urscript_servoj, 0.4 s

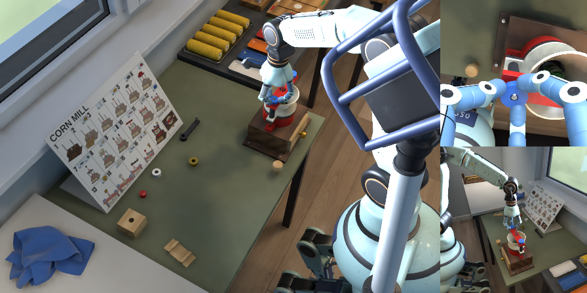R joints 22 2 112 3 56 85, 359 -147 222, 0 -2 -100, -30 -95 2, 21, tips 0 -17 144, 17 2 144, -14 14 145. Torso joints 188. Base. Camera 20 762 1190, 31 -54 -78, -86 -50 0
servoj([0.3808, 0.0286, 1.9511, 0.0551, 0.9848, 1.4754])
rq_move(218)
set_thumb([0.000, -0.017, 0.144])
set_index([0.017, 0.002, 0.144])
set_middle([-0.014, 0.014, 0.145])
set_torso([0.188])
set_base([0.000, 0.000, 0.0000])

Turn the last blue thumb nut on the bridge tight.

servoj([0.3824, 0.0282, 1.9519, 0.0549, 0.9839, 1.3716])
rq_move(216)
set_thumb([0.000, -0.020, 0.144])
set_index([0.019, 0.003, 0.144])
set_middle([-0.016, 0.015, 0.145])
